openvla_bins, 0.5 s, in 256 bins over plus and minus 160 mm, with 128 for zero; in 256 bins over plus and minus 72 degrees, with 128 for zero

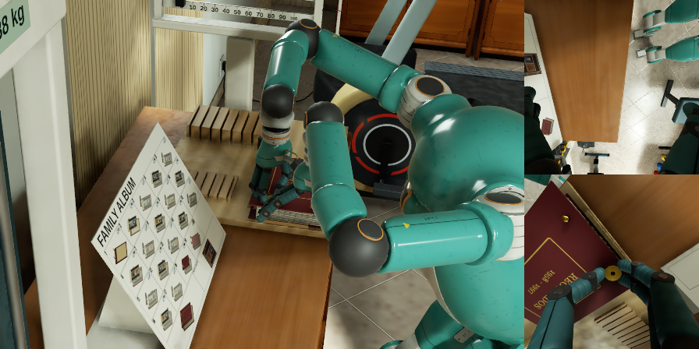R 21 48 1873, -5 85 53, -72 34 -61, 15, tips 0 -17 145, 12 16 146, -12 16 146. L 97 102 1652, -6 84 53, 98 14 -11, 126, tips 0 100 127, 12 -101 130, -12 -100 130. Base. Camera 1104, 5 -85 -53

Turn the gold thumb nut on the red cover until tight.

128 129 127 123 218 184 1 128 128 128 128 128 128 128 128 128 128 128 128 128 128 128 255 128 128 128 128 128 128 128 128 128 128 128 128
